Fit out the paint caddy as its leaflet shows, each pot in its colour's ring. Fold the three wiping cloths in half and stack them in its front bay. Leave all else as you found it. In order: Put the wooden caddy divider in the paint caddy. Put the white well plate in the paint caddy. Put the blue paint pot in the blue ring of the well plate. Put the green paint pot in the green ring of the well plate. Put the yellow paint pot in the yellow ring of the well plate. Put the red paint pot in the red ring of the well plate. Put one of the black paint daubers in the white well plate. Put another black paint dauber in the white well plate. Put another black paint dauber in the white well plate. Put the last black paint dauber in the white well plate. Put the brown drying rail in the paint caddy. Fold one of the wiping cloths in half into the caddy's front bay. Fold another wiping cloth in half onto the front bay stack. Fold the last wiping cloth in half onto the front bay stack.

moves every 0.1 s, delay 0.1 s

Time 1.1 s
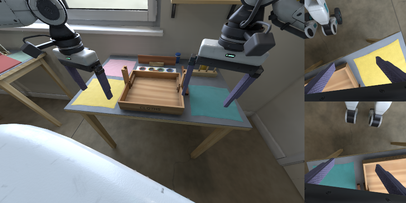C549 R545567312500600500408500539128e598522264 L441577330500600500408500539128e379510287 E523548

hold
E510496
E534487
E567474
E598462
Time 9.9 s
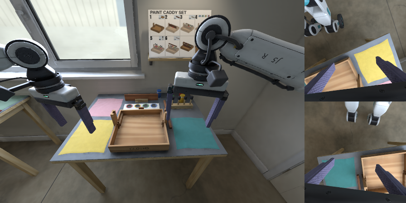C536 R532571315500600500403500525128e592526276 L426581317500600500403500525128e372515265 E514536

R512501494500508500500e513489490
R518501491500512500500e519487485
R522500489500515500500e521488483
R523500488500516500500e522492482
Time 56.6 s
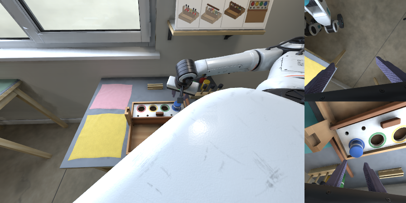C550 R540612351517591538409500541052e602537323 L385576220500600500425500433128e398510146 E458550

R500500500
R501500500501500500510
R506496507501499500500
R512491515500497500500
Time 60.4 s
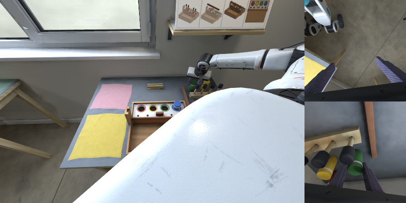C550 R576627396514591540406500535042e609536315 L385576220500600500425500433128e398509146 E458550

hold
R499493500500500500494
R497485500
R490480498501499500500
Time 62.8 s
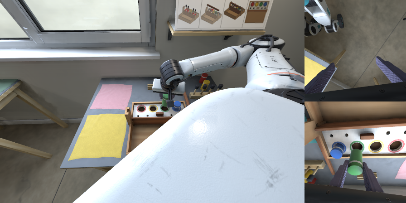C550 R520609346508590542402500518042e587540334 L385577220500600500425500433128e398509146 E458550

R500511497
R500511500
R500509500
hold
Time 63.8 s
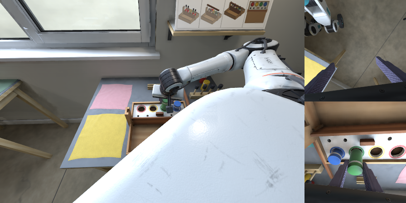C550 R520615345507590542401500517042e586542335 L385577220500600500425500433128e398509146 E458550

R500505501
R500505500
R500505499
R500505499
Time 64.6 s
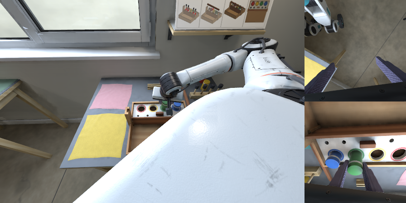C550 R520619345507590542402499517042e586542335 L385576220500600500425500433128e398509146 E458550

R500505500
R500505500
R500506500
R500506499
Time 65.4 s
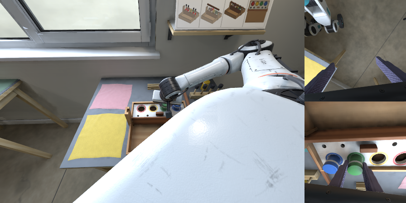C550 R520624345507590542402499517042e585543335 L385576220500600500425500433128e398509146 E458550

R500504500
R500504500
R500504500499500500500
R500500500
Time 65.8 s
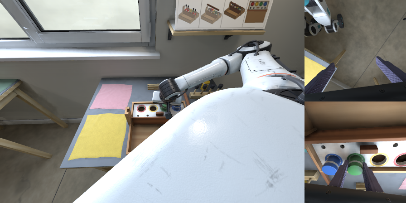C550 R520624345507590542402500517042e585544336 L385576220500600500425500433128e398509146 E458550

hold
hold
hold
hold
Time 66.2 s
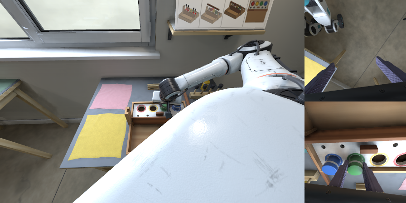C550 R520624345507591542402500517042e585544335 L385576220500600500425500433128e398509146 E458550

hold
R500501500500500500514
R500501500500500500510
hold
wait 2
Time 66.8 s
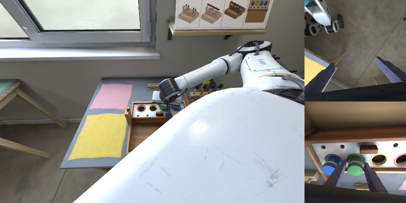C550 R520625345507591542402500517052e585544335 L385576220500600500425500433128e398509146 E458550

hold
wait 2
R500496500500501500500
R500489501500503500500
R501482503500504500500
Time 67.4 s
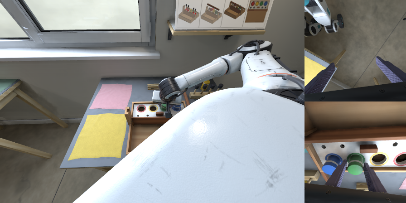C550 R520622345508591542402500519052e585543335 L385576220500600500425500433128e398509146 E458550

R502477507500505500500
R502475510500505500500
R503477511500505499500
R503483508500504499500
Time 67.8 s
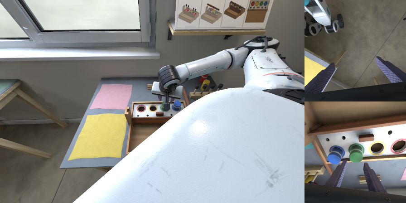C550 R521612349511591541404500527052e586540335 L385576220500600500425500433128e398509146 E458550

R501493504
hold
hold
R500500500
R506498503500500500510
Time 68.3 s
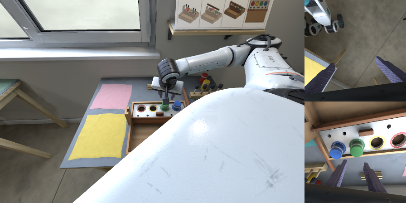C550 R521610350512591541404500528052e586540335 L385576220500600500425500433128e398509146 E458550

R516496508500501500500
R527494513500502501500
R535492517500503500500
R539491519500504500500
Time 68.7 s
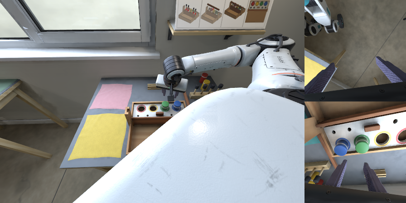C550 R530608354512591540405500530062e598538327 L385576220500600500425500433128e398509146 E458550

R540491520500504500500
R540491520500503500500
R540492520500503500500
R540494520501503500500e520499473
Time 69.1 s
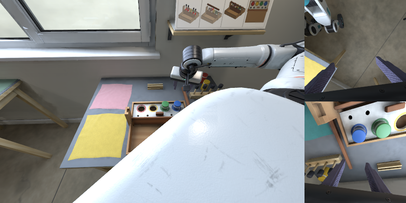C550 R548604363514591539406500535062e611535313 L385576220500600500425500433128e398509146 E458550

R541496520501502499500e517500474
R541497520e515500475
R540498520e513500477
R540499520
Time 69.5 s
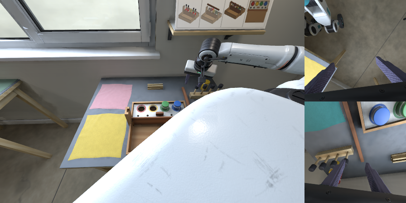C550 R566602372516591539407500537062e617535302 L385576220500600500425500433128e398509146 E458550

R541500520
R541500520
R540500521e505501489
R537505522e502504496
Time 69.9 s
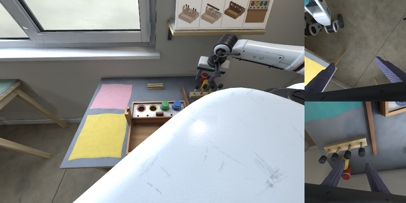C550 R584602381516591539407500537062e620535295 L385576220500600500425500433128e398509146 E458550

R531515523
R524522524
R517525522
R511525518
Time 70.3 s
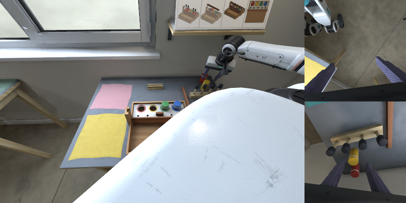C550 R597610391516591539407500537062e619535299 L385576220500600500425500433128e398509146 E458550

R507523513
R505521510
R503518507
R502516504
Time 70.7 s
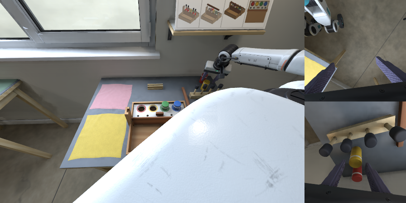C550 R601620397516591539407500537062e616536304 L385576220500600500425500433128e398509146 E458550

R501514503
R500511503
R500510502
R501507501
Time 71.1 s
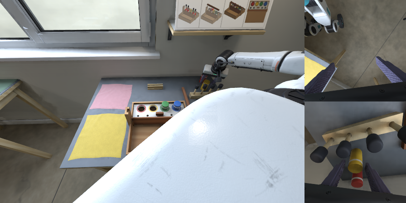C550 R601626398516591539407500537062e615536307 L385576220500600500425500433128e398509146 E458550

hold
hold
hold
R500500500500500500494
hold
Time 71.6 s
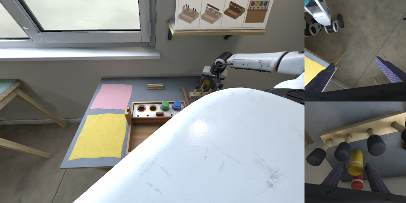C550 R601627398516591539407500537062e614536307 L385576220500600500425500433128e398509146 E458550

hold
R499500500500500500494
hold
R500500500500500500494
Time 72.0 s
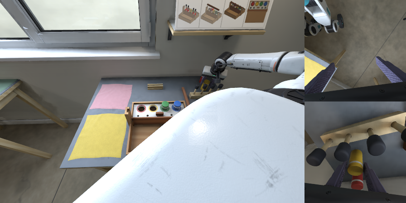C550 R601627398516591539407500538050e614536307 L385576220500600500425500433128e398509146 E458550

hold
R500500500500500500494
hold
hold
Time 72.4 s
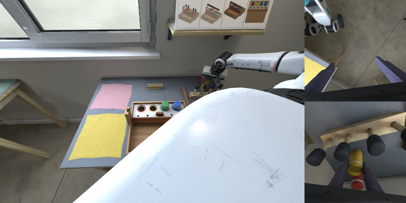C550 R601627398516591539407500538042e614536307 L385576220500600500425500433128e398509146 E458550

hold
R500500500500500500494
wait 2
R499493500e503502496
R497485500e503502495
R490481499e502501496
R481482498500499500500e501501499
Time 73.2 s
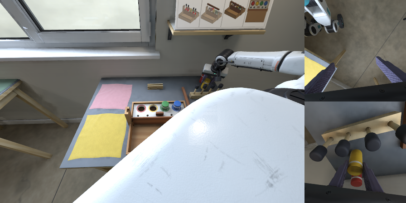C550 R599621398516591539407500537042e615536306 L385576220500600500425500433128e398509146 E458550

R469488496500498500500
R460493495500497500500
R456496494499497500500
R455496495500496501500
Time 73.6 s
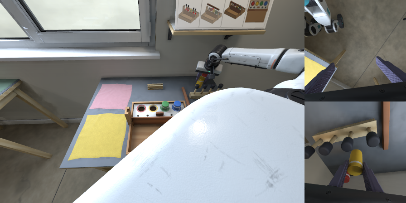C550 R582617396515591540406500534042e613536309 L385576220500600500425500433128e398509146 E458550

R455496494500496501500
R456495492500497500500
R456495490500496500500
R457495488500496500500
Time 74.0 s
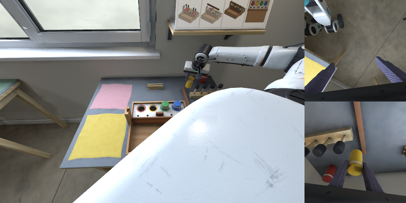C550 R562615393512591541404500528042e608536316 L385576220500600500425500433128e398509146 E458550

R458494485500496500500
R459494482499495500500
R460494481499495500500
R460494480500495500500
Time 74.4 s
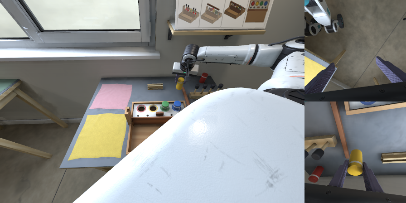C550 R544613385509591541402500522042e603537323 L385576220500600500425500433128e398509146 E458550

R460494479500495500500
R460494478500495501500
R461494479500495501500e479498517
R461494479500495500500e476497519
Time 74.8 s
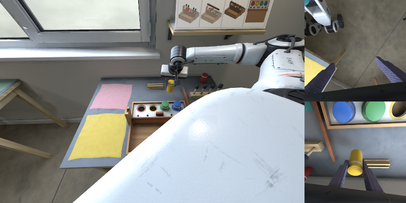C550 R526611376506591542401500514042e594538330 L385576220500600500425500433128e398509146 E458550

R461494478499495500500e473498518
R462495476499495500500e473499517
R466495472500495500500
R472496468500494500500
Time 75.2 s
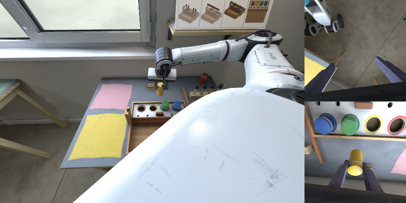C550 R510608365503591542400500506042e582537337 L385576220500600500425500433128e398509146 E458550

R480498467500495501500
R487500468500496501500
R492500471500496500500
R494501475499497500500
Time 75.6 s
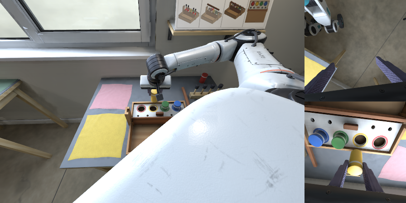C550 R503607351499590543400500499042e576538340 L385576220500600500425500433128e398509146 E458550

R495503480499498500500
R497506486
R498509492500499500500
R499511497
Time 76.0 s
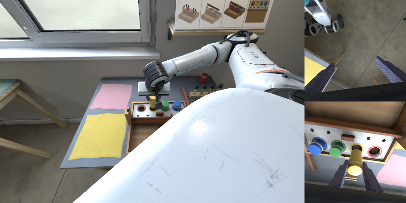C550 R501610344498591542400500497042e572539341 L385576220500600500425500433128e398509146 E458550

R500511500
R500509501
hold
hold
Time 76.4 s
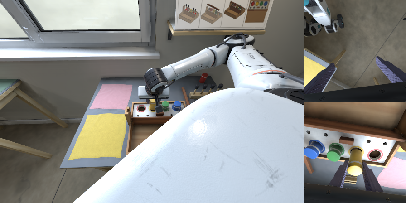C550 R501614344498591542400500497042e572541341 L385576220500600500425500433128e398509146 E458550

hold
R501501500
R501503500500500499500
R500504499
R500505499
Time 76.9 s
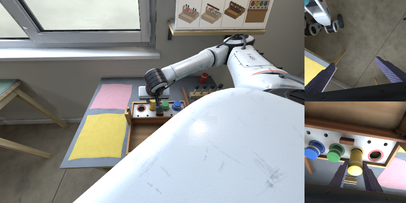C550 R501615344499591542400500497042e571541341 L385576220500600500425500433128e398509146 E458550

R500505500
R500505500
R500505500
R500505500
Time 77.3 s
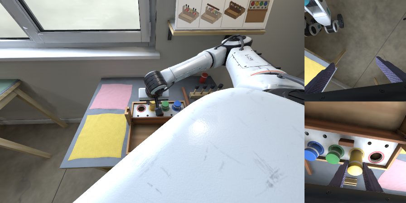C550 R501617344499591542400500497042e571542341 L385576220500600500425500433128e398509146 E458550

R500505500
R500505499
R500505499
R500505500
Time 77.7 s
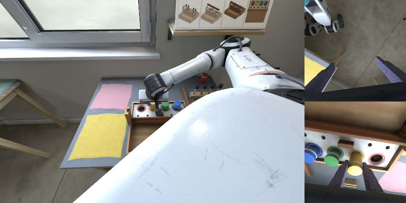C550 R501620344499591542400500497042e571543341 L385576220500600500425500433128e398509146 E458550

R500505501
R500505500
R500505500
R500505500
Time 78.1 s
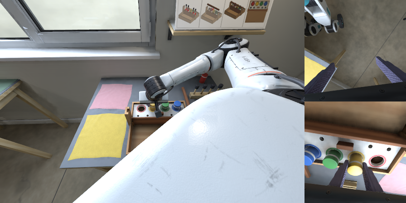C550 R501622344499591542400500497042e570544341 L385576220500600500425500433128e398509146 E458550

R500505500
R500505500
R500505499e497498501
R500505499
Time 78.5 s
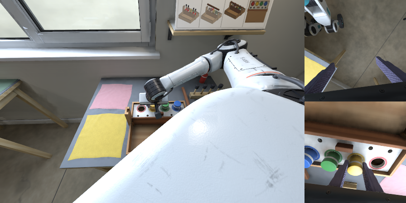C550 R501624344499591542400500497042e570544342 L385576220500600500425500433128e398509146 E458550

hold
R500500500500500500500
hold
hold
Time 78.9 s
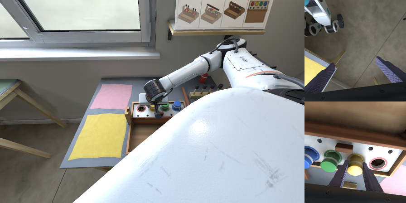C550 R501624344499590543400501497042e569544342 L385576220500600500425500433128e398509146 E458550

hold
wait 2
R500500500499500500514
R500500500499500500510
hold
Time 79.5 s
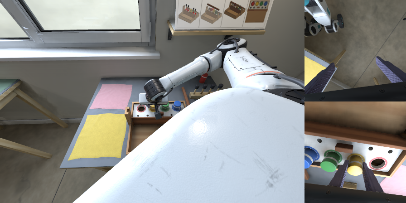C550 R501624344499591542400500497042e570544342 L385576220500600500425500433128e398509146 E458550

hold
hold
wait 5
R500499500
R500493500500501500500
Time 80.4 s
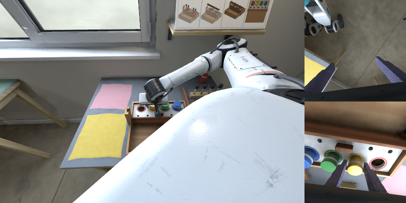C550 R501624344499591542400501497052e570544342 L385576220500600500425500433128e398509146 E458550

R501485502500503500500
R501478505500504500500
R502475509500505501500
R503476511500505500500
